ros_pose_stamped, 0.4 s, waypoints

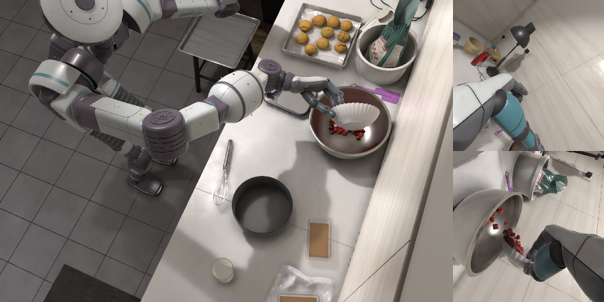R 936 101 231, 83 -53 -19, 53 85 -3, 0, tips 19 49 153, 26 65 153, 7 71 156. L 684 407 459, 88 -47 -11, -45 -88 17, 119, tips 21 13 152, 30 -130 154, 6 -130 154. Camera 1028 -695 1581, -25 36 -90, 91 39 -9
right_pose: {position: {x: 0.9356, y: 0.1010, z: 0.2313}, orientation: {x: 0.204, y: 0.744, z: -0.188, w: 0.608}}
right_gripper: {position: 0.0000}
right_thumb: {thumb_x: 0.0192, thumb_y: 0.0487, thumb_z: 0.1527}
right_index: {index_x: 0.0258, index_y: 0.0651, index_z: 0.1530}
right_middle: {middle_x: 0.0072, middle_y: 0.0706, middle_z: 0.1556}
left_pose: {position: {x: 0.6842, y: 0.4074, z: 0.4586}, orientation: {x: 0.734, y: -0.118, z: 0.632, w: 0.220}}
left_gripper: {position: 0.1190}
left_thumb: {thumb_x: 0.0214, thumb_y: 0.0135, thumb_z: 0.1519}
left_index: {index_x: 0.0299, index_y: -0.1296, index_z: 0.1536}
left_middle: {middle_x: 0.0058, middle_y: -0.1301, middle_z: 0.1545}

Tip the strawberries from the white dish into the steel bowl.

right_pose: {position: {x: 0.9374, y: 0.1212, z: 0.2335}, orientation: {x: 0.142, y: 0.718, z: -0.262, w: 0.629}}
right_thumb: {thumb_x: 0.0257, thumb_y: 0.0818, thumb_z: 0.1371}
right_index: {index_x: 0.0293, index_y: 0.0444, index_z: 0.1432}
right_middle: {middle_x: 0.0070, middle_y: 0.0560, middle_z: 0.1482}
left_pose: {position: {x: 0.6836, y: 0.4072, z: 0.4591}, orientation: {x: 0.733, y: -0.119, z: 0.632, w: 0.220}}
